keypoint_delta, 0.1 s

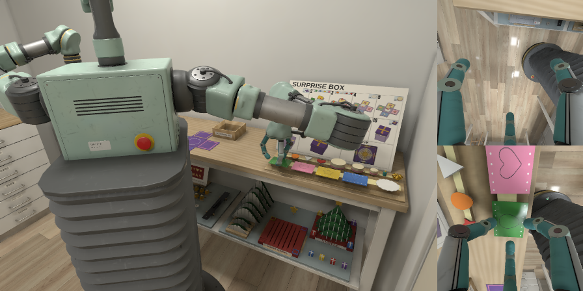R 193 480 852, -4 100 1, -86 -2 -51, 51, tips 0 -35 147, 29 18 146, -26 15 146. L -564 286 1044, 0 100 0, 100 0 9, 142, tips 0 82 147, 71 -41 147, -71 -41 147. Base. Camera 1342, -2 44 90, 100 4 0

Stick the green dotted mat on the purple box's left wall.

R495488507486499492514500505t500503499i498498499m500500500 L500500500 B500500500
